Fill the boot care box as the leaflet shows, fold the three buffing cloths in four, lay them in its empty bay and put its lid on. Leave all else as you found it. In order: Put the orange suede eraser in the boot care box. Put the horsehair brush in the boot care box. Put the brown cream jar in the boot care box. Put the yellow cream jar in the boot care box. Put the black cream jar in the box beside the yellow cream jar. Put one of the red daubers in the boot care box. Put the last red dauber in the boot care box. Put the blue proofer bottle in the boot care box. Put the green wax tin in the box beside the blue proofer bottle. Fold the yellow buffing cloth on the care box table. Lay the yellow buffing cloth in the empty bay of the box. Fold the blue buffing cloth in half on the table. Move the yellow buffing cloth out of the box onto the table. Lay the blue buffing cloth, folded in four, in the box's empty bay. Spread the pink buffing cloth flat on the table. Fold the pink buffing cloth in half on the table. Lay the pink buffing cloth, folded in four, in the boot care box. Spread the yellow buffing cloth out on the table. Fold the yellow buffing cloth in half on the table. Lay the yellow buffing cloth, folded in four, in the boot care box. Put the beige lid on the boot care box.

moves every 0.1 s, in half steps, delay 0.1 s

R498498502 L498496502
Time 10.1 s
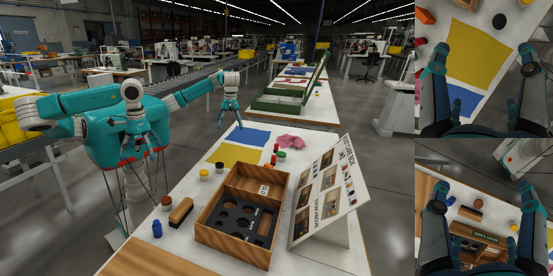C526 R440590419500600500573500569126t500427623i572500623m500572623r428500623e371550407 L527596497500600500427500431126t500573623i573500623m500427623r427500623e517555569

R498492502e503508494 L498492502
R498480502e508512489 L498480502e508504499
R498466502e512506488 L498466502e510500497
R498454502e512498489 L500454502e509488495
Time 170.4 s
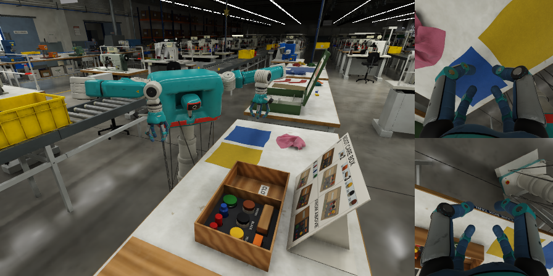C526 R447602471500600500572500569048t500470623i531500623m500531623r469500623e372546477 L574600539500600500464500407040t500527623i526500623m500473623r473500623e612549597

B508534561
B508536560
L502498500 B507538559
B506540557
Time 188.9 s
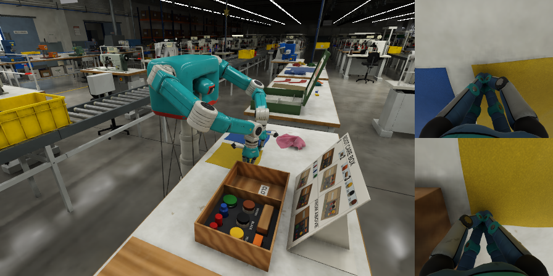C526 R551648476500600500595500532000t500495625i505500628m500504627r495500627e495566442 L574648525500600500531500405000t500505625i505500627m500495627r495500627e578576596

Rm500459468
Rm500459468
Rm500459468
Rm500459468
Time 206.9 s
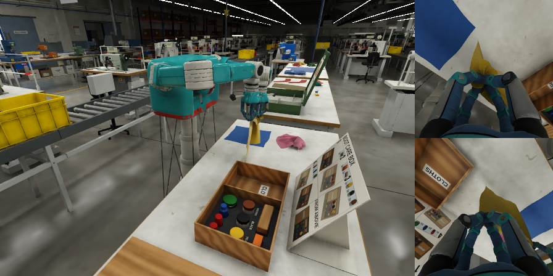C526 R548584482500600500546500589000t500495624i504500621m500508625r493500623e492527436 L569595524500600500589500455003t500507619i508500619m500490620r491500620e585551594

R491514505e500500500 L489514507
R487518506498498500500 L487518506
R483522508 L485524508
R481528509 L481528509
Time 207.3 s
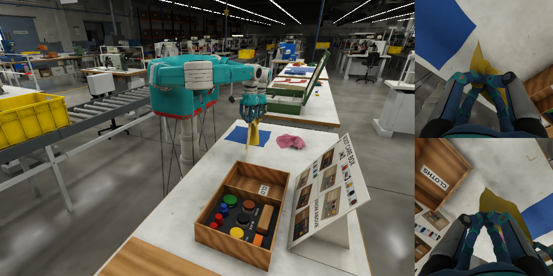C526 R546588483500600500545500589000t500495624i504500621m500508625r493500623e492528435 L567599525500600500589500455003t500507619i508500619m500490620r491500620e585553595

R476530511 L476528513
R472530512 L472528514
R470528514 L470528514
R470526516 L468528514
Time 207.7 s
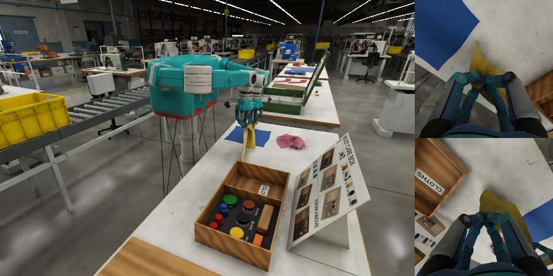C526 R541594485500600500545500589000t500495624i504500621m500508625r493500623e491531434 L563605527500600500589500455003t500507619i508500619m500490620r491500620e585557596

R470526516 L470526516
R470526516 L470526516
R468526516 L470526516
R468526516 L468526516
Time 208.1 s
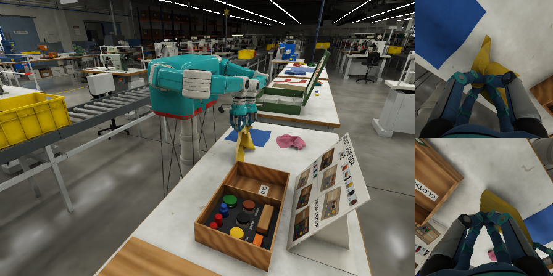C526 R534601489500600500545500589000t500495624i504500621m500508625r493500623e490535433 L555612531500600500589500455003t500507619i508500619m500490620r491500620e584562597

R470526516 L468526516
R470524516 L470526516
R470526516 L470526516
R470526514 L470526516
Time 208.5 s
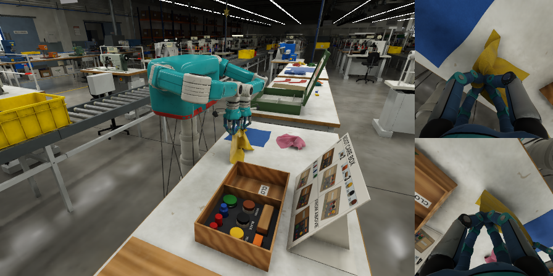C526 R528608492500600500545500589000t500495624i504500621m500508625r493500623e490539433 L549618534500600500589500455003t500507619i508500619m500490620r491500620e583567598

R470526514 L468526516
R468526516 L470526516
R470526516 L470526514
R470526516 L470526514
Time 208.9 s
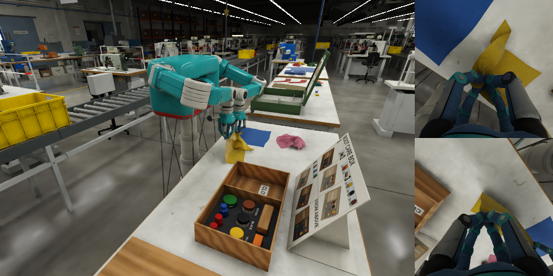C526 R521614495500600500545500589000t500495624i504500621m500508625r493500623e490544433 L542624537500600500589500455003t500507619i508500619m500490620r491500620e581571599

R472524514 L470524514
R474522513e503516505 L474520515
R478518511e504510503 L478518511
R483512510 L483514510
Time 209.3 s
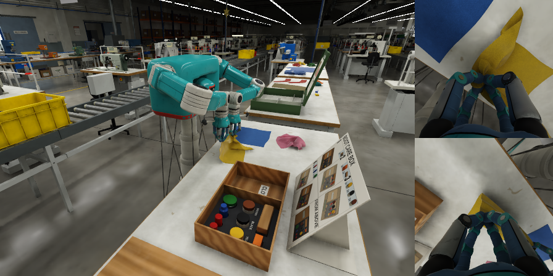C526 R516619498500600500545500589000t500495624i504500621m500508625r493500623e490547434 L537629540500600500589500455003t500507619i508500619m500490620r491500620e579575599

R487508506 L487508506
R489506505 L489504505
L494502503
hold
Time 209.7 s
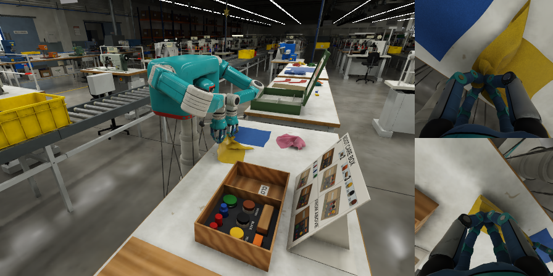C526 R513622500500600500545500589000t500495624i504500621m500508625r493500623e490549434 L534632541500600500589500455003t500507619i508500619m500490620r491500620e578577599

hold
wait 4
R502500500 L498500502
R508504499 L495502503
R512508498 L494504503
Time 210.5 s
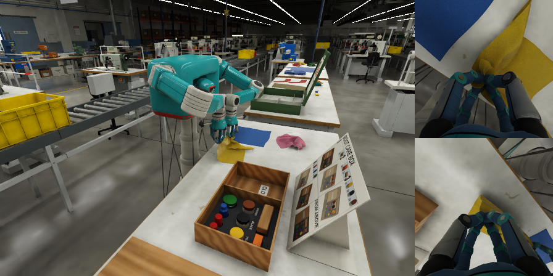C526 R514622499500600500545500589000t500495624i504500621m500508625r493500623e491550434 L534633542500600500589500455003t500507619i508500619m500490620r491500620e578577599

R516510498 L492506503500502500500
R521512497 L489508505
R525514495 L489510507
R525516495 L489512509
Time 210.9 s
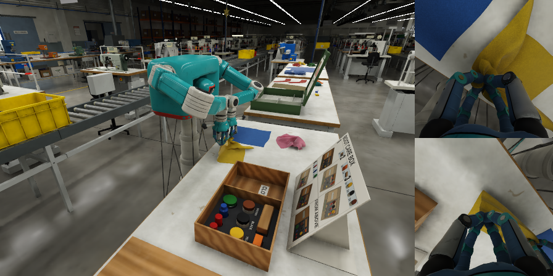C526 R518625499500600500545500589000t500495624i504500621m500508625r493500623e492551435 L532634542500600500589500454003t500507619i508500619m500490620r491500620e577579599

R525518497500502500500 L487514508
R525520495 L489516507
R525522495500500500500 L493518505
R525522495 L504516503
